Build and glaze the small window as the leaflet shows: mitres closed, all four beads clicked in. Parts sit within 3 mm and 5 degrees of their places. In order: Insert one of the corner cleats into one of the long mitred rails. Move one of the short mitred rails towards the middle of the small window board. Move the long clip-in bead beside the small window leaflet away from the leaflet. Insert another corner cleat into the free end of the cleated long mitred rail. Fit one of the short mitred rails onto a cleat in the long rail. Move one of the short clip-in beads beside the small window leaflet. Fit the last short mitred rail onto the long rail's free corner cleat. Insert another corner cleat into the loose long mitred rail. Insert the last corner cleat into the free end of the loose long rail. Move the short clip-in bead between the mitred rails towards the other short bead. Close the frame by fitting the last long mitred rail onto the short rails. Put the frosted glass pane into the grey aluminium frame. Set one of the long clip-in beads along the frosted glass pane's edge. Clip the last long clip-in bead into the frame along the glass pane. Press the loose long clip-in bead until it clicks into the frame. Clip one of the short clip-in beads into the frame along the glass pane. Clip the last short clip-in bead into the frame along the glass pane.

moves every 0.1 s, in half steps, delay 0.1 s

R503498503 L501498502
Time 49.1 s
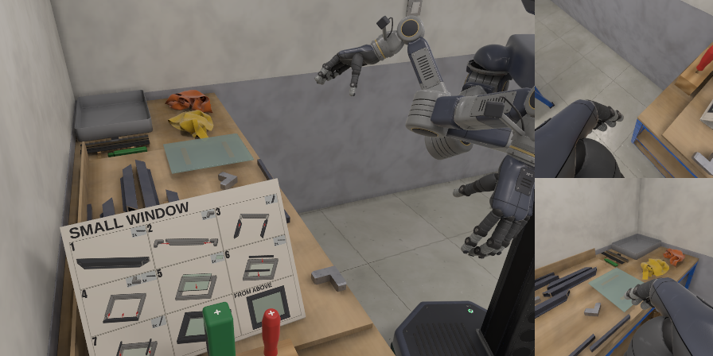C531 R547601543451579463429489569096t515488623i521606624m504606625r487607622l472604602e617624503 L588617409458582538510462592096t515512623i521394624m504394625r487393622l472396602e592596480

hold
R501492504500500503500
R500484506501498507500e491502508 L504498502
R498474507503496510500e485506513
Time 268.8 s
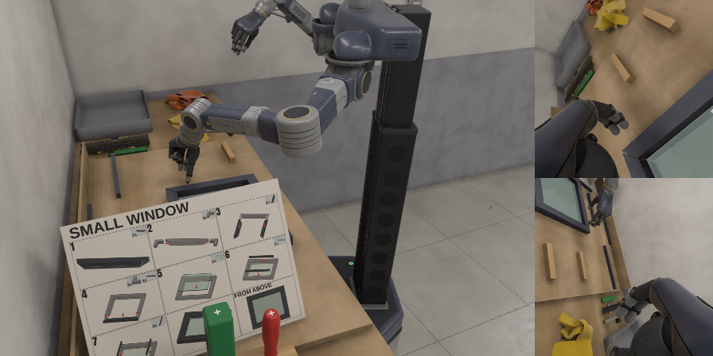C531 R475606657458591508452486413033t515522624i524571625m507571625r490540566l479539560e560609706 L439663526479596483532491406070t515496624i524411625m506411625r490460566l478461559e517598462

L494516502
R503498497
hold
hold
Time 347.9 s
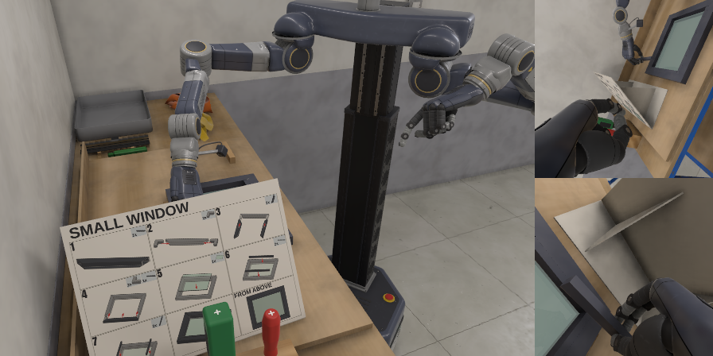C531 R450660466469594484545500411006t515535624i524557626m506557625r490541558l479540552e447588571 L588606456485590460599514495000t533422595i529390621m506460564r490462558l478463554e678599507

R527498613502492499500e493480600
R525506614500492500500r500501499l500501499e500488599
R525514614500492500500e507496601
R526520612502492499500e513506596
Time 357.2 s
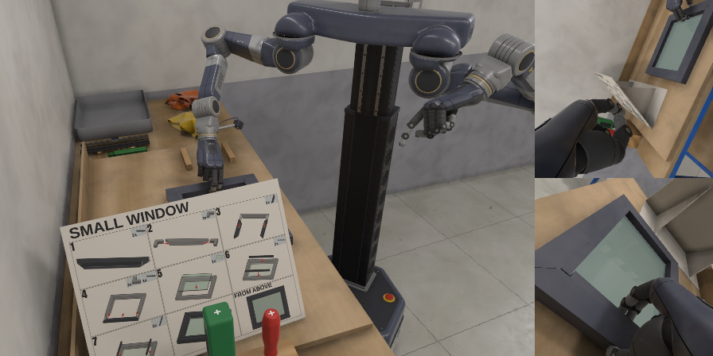C531 R457677535483598493533499406037t515521624i523572625m507572625r490543556l478542551e456593632 L588605456485590460599514495000t533422595i529390621m506460564r490462558l478463554e678599507

R500490503t500497500i500503500m500503500
R501472504t500497500i500504500m500504500
R503456503t500493500i500508500m500508500r500499502l500499501
R501450502i500506500r500500504l501498505e505466506
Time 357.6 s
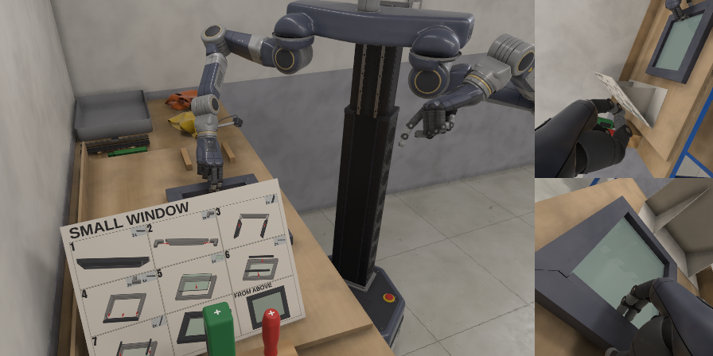C531 R457674535484598494533499406043t515518624i523576625m507576625r490543556l478542551e457591632 L587605456485590460599514495000t533422595i529390621m506460564r490462558l478463554e678599507

R501454502r500499504l500499504
R501472502r500497504l501498504
Ri500501500r500497504l500499504
Rr500500503l501499504
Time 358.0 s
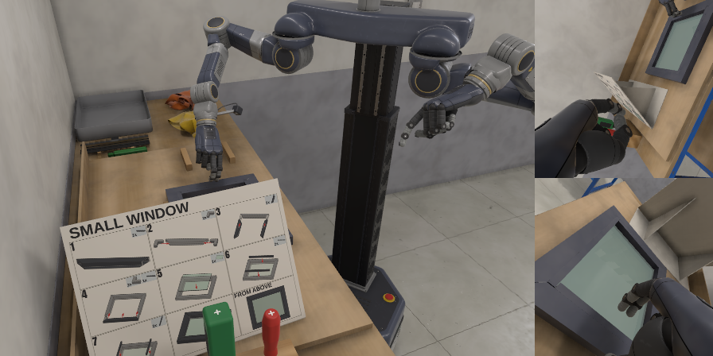C531 R457665535483598494533500406055t515512624i523581625m507582625r490542560l478540555e458585634 L588605456485590460599514495000t533422595i529390621m506460564r490462558l478463554e678599507

Rr500501503
Rr500500502
Rr500500502l500500501
R500498500
Rr500500501
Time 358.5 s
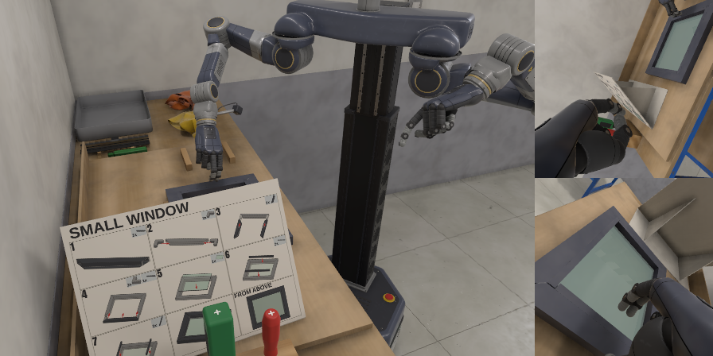C531 R457665535484598494533499406055t515511624i524582625m507582625r490541565l479539559e458585634 L587605456485590460599514495000t533422595i529390621m506460564r490462558l478463554e678599507

hold
hold
R503472500497498503500t500497500i500503500m499503500
R504442502494494505500
R505418503492492506500t500497500e524472522
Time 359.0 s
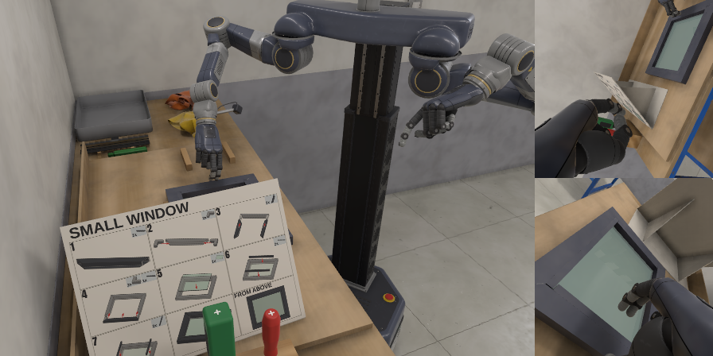C531 R457663535483598493534499406056t515511624i524583625m507583625r490541566l479539559e459585634 L587605456485590460599514495000t533422595i529390621m506460564r490462558l478463554e678599507

R507402502491492508500e527470527
R507394499489490509500e528474524
R506394500489490509500e528480524
R506394500489490509500e525488523
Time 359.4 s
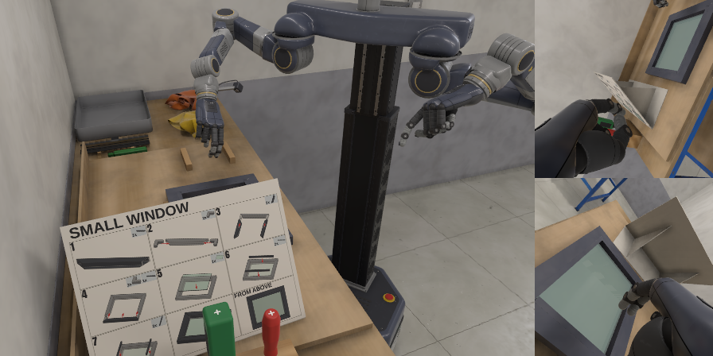C531 R457642534478596484540494409061t515508624i524585625m506585625r490541566l479539559e465579641 L588605456485590460599514495000t533422595i529390621m506460564r490462558l478463554e678599507

R506394500488490507500e520490515
R506396500488490507500
R506400500490492506500e501518507
R504418502491494505500e490534501
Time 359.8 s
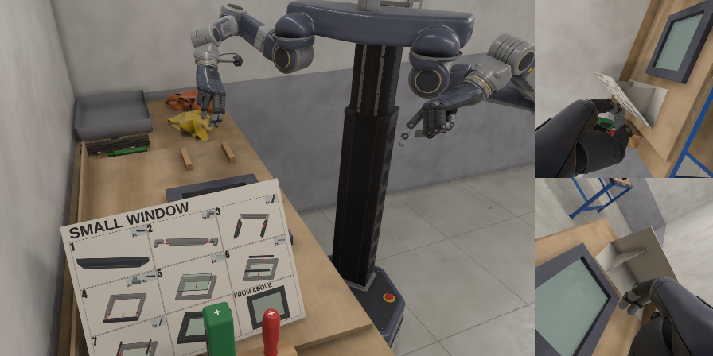C531 R459619534473593474548489413061t515508624i524585625m506585625r490541566l479539559e470576645 L587605456485590460599514495000t533422595i529390621m506460564r490462558l478463554e678599507

R503442500493496504500e485534494
R500470500e491514495
hold
hold
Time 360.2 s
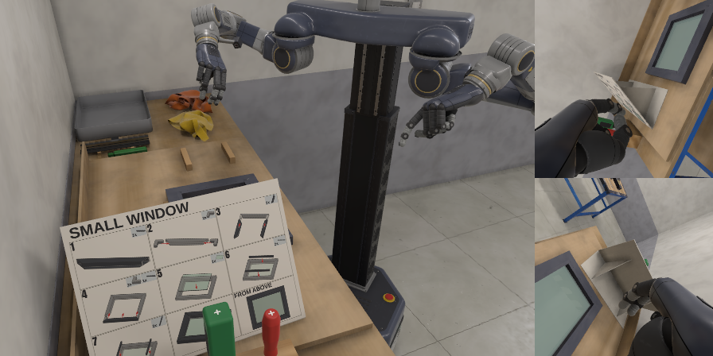C531 R459605534471591469551486415061t515508624i524585625m506585625r490541566l479539559e467582644 L587605456485590460599514495000t533422595i529390621m506460564r490462558l478463554e678599507

hold
hold
hold
hold
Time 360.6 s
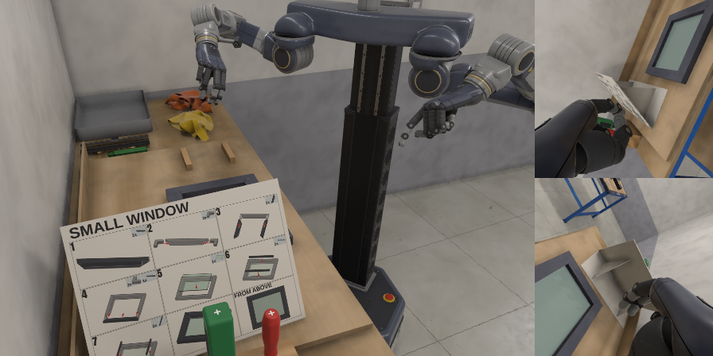C531 R459605534472591469551486415061t515508624i524585625m506585625r490541566l479539559e467582644 L587605456485590460599514495000t533422595i529390621m506460564r490462558l478463554e678599507

hold
hold
hold
hold
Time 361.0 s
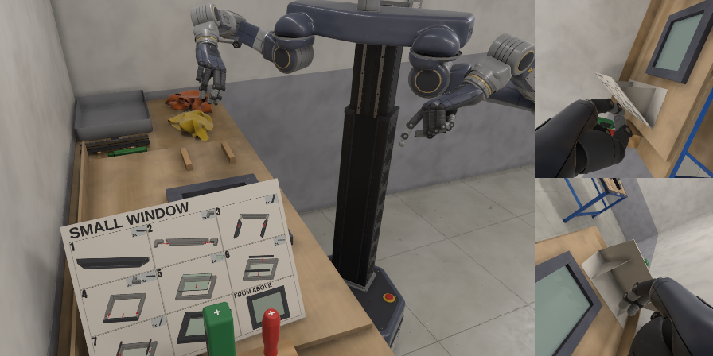C531 R459605533472591469551486415061t515508624i524585625m506585625r490541566l479539559e467582644 L587605456485590460599514495000t533422595i529390621m506460564r490462558l478463554e678599507

done
